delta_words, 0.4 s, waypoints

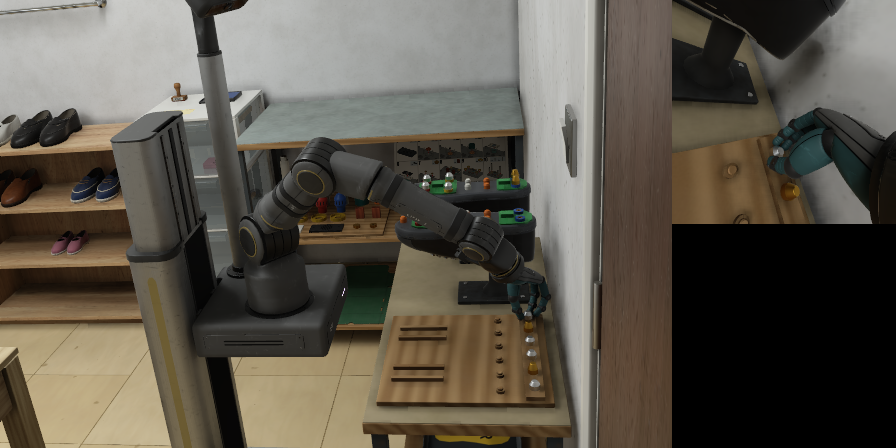R 282 760 1323, 0 100 0, 90 0 43, 16, tips 13 25 104, 20 52 105, 5 56 105. Base. Camera 790, -4 38 92, 99 11 0

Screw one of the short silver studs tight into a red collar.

R right 0 tipaway 0 close 16t500509498i499496499m500496499 B501501500
